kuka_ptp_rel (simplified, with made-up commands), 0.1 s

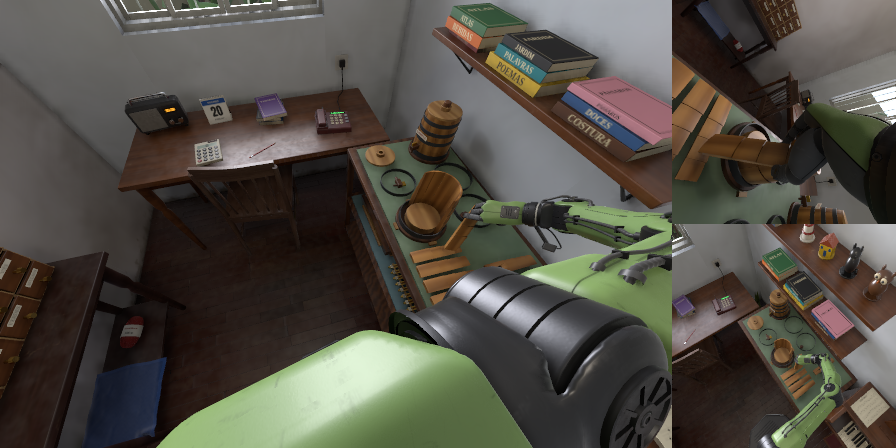R joints -44 77 58 56 18, 317 -607 984, 53 -16 -83, 49 86 15, 20, tips 15 24 124, 14 72 125, 6 45 63, -10 43 56. Torso joints 854. Base. Camera 114 -30 1596, 50 -22 -84, -41 -91 0

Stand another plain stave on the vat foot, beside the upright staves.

PTP_REL {A1 -0.02, A2 0.73, A3 2.32, A4 -0.37, A5 -2.78}
GRIP(4.9)
